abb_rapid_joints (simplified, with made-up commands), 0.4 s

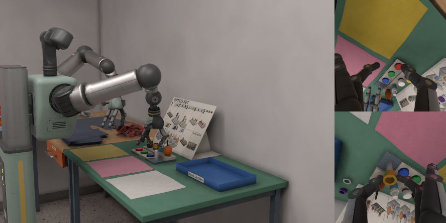R joints 117 44 -113 117 -70 11 35, 503 -185 97, 11 10 -99, -62 79 1, 26, tips 0 -24 145, 23 87 141, 0 20 146, -23 82 144. L joints 125 28 -105 125 -69 23 39, 414 67 156, 5 -7 -100, 87 50 0, 48, tips 0 33 145, 23 -102 129, 0 -32 147, -23 -103 129. Torso joints 626. Base. Camera -375 -1784 566, 50 85 -17, 86 -51 0
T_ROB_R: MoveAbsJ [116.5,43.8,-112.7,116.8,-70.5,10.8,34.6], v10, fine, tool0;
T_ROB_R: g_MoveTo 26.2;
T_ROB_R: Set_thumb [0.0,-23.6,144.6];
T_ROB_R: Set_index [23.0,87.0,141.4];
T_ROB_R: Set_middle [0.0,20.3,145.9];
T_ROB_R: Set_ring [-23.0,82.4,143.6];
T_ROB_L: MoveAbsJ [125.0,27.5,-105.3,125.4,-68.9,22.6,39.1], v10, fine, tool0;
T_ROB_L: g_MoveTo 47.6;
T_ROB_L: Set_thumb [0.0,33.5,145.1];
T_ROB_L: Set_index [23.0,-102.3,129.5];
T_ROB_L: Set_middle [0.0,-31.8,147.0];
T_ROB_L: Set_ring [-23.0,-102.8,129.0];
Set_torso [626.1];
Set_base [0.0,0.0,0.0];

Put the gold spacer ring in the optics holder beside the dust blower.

T_ROB_R: MoveAbsJ [115.2,43.7,-113.1,116.7,-69.7,9.4,34.5], v30, fine, tool0;
T_ROB_R: g_MoveTo 11.4;
T_ROB_R: Set_thumb [0.0,-16.1,142.2];
T_ROB_R: Set_index [23.0,88.4,140.4];
T_ROB_R: Set_middle [0.0,8.1,141.7];
T_ROB_R: Set_ring [-23.0,82.8,143.4];
T_ROB_L: g_MoveTo 47.1;
T_ROB_L: Set_thumb [0.0,33.4,145.0];
T_ROB_L: Set_index [23.0,-102.9,128.8];
T_ROB_L: Set_middle [0.0,-32.0,147.0];
T_ROB_L: Set_ring [-23.0,-102.7,128.6];
Set_base [0.1,0.0,0.0];
